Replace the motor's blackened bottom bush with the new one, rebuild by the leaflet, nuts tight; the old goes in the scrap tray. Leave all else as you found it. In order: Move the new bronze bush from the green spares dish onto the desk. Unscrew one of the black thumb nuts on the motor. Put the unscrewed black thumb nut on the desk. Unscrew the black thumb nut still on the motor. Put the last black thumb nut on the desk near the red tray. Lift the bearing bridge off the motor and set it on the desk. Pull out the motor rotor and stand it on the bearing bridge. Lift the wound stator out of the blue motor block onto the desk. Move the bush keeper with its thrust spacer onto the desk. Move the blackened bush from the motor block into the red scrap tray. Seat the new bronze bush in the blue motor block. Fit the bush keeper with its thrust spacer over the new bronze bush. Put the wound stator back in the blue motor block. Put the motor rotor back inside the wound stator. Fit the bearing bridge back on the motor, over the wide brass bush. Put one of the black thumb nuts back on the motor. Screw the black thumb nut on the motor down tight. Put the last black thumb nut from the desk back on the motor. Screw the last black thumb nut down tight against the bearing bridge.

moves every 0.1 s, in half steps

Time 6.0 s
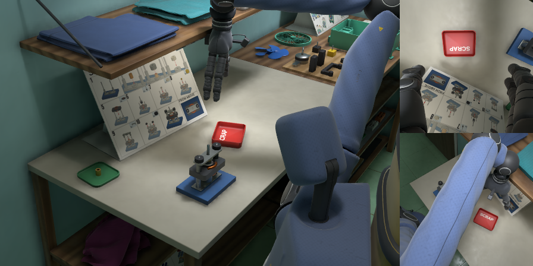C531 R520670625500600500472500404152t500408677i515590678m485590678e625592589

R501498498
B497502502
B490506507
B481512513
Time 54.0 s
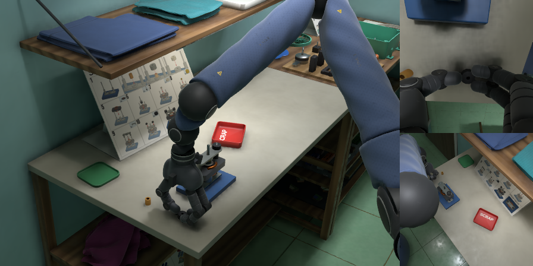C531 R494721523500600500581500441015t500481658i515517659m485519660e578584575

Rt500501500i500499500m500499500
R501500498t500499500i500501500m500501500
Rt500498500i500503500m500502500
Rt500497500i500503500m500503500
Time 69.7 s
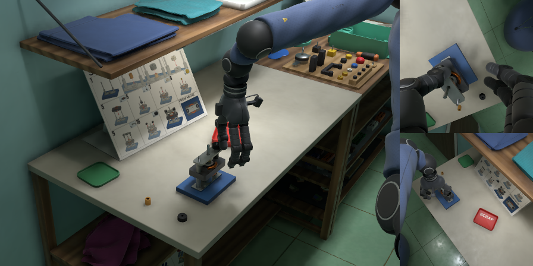C531 R526689556499600500535500406065t500459676i515546678m485547678e633577576

R505498526t500491501
R493496528t500490501
R481496521t500489501
R475498513t500490501
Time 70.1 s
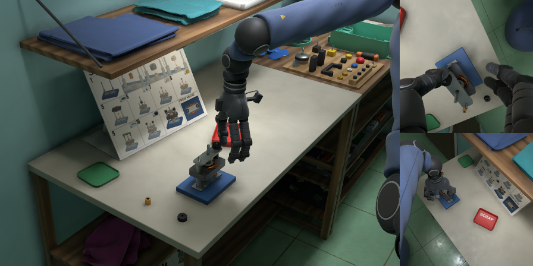C531 R526689561500600500534500406071t500453677i515546678m485547678e633578577

R470498502
R471498495
R476496489t500501500
R479496484t500503500
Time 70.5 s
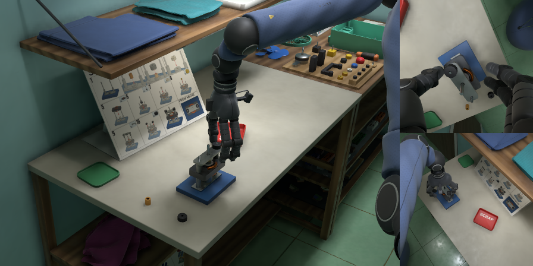C531 R519689561500600500534500406079t500445677i515546678m485547678e626577576

R486496479t500505499
R490496474t500506499
R499496472t500507499
R509498472t500507499
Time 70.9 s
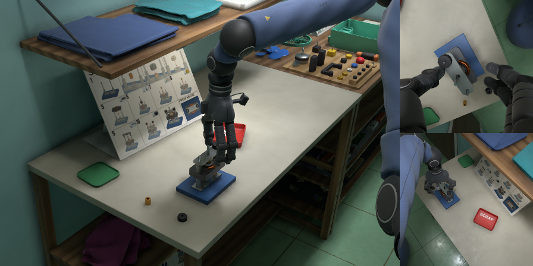C531 R516689556500600500535500406077t500447677i515546678m485547678e623576576

R521498476t500507500
R531498483t500508500
R535498494
R535500504
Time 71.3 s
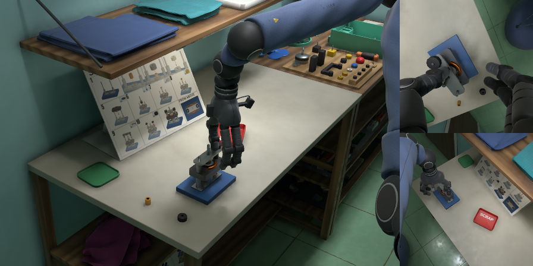C531 R521689553499600500536501407067t500457676i515546678m485547678e627577576

R530498511
R525498514t500496500
R519498518t500495501
R513498523t500493501
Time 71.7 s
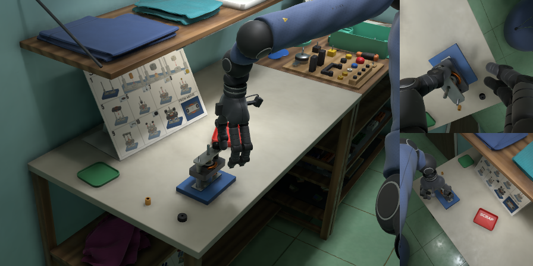C531 R526689555499600500535500406065t500459676i515546678m485547678e633578577

R503498528t500491501
R493498528t500490501
R483498522t500488501
R473498515t500488501
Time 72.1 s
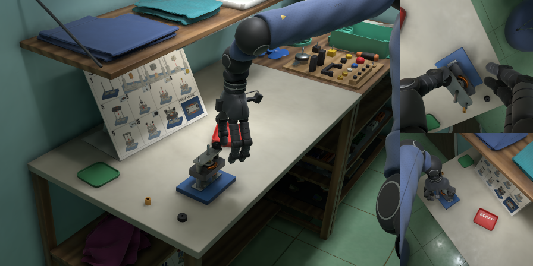C531 R526689561500600500534500406069t500455676i515546678m485547678e633578577

R465498509t500490500
R469500504t500496500
R483498502t500501500
Rt500505500
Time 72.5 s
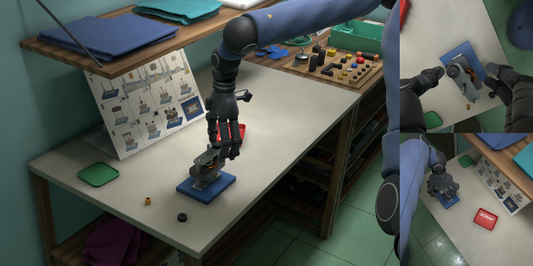C531 R519689563500600500534500406078t500446677i515546678m485547678e627578577

Rt500506500
hold
hold
R493496489t500502500e488496496
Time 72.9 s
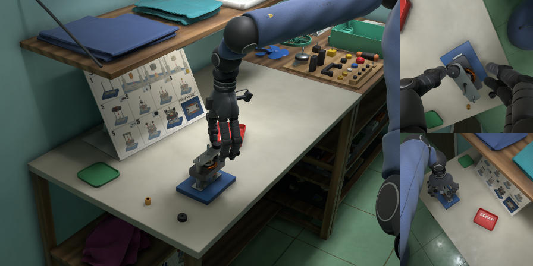C531 R519689563500600500535500406074t500451677i515546678m485547678e627578577

R486496479
R487498472
R493498469t500503499
R502496468500500500500t500505499
